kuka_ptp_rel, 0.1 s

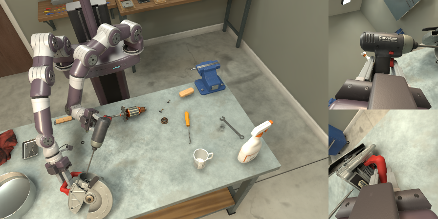R joints 14 49 50 34 49 19 -31, 674 -283 967, 59 11 -80, -32 -88 -35, 22. L joints -53 67 18 63 87 -93 -81, 530 -64 1105, 81 59 8, 43 -49 -76, 51. Torso joints 838. Base. Camera 1210 42 2007, -60 16 -78, 30 95 -3

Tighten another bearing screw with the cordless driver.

R: GRIP(0.1)
L: GRIP(42.1)
